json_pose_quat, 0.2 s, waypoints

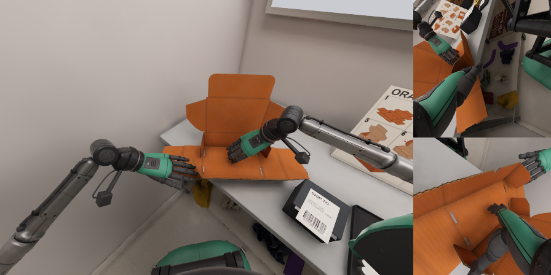R 436 -251 837, 41 -34 -85, -11 91 -41, 96, tips 15 -37 105, 21 130 107, 4 130 108, -13 131 104, -31 125 84. L 383 85 815, 20 -3 -98, 13 99 0, 28, tips 56 -104 74, 26 -141 100, 5 -153 102, -16 -144 98, -39 -123 85. Base. Head -9 40. Camera 141 -12 1279, 66 -12 -74, -15 -99 2
{"right": {"position": [0.436, -0.251, 0.837], "rotation": [0.192, -0.095, 0.957, -0.196], "gripper": 0.096, "thumb": [0.015, -0.037, 0.105], "index": [0.021, 0.130, 0.107], "middle": [0.004, 0.130, 0.108], "ring": [-0.013, 0.131, 0.104], "little": [-0.031, 0.125, 0.084]}, "left": {"position": [0.383, 0.085, 0.815], "rotation": [0.102, 0.065, 0.993, -0.008], "gripper": 0.028, "thumb": [0.056, -0.104, 0.074], "index": [0.026, -0.141, 0.100], "middle": [0.005, -0.153, 0.102], "ring": [-0.016, -0.144, 0.098], "little": [-0.039, -0.123, 0.085]}, "base": [0.000, 0.000, 0.000], "head": [-0.157, 0.694]}

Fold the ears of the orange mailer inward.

{"right": {"position": [0.436, -0.254, 0.822], "rotation": [0.185, -0.106, 0.954, -0.211], "thumb": [0.015, -0.034, 0.107], "index": [0.031, 0.127, 0.110], "middle": [0.004, 0.130, 0.109], "ring": [-0.013, 0.131, 0.105], "little": [-0.031, 0.125, 0.083]}, "left": {"position": [0.413, 0.059, 0.836], "rotation": [0.107, 0.089, 0.989, 0.045], "gripper": 0.029, "thumb": [0.056, -0.105, 0.074], "index": [0.027, -0.143, 0.097], "middle": [0.005, -0.154, 0.102], "ring": [-0.018, -0.145, 0.097], "little": [-0.040, -0.123, 0.085]}}
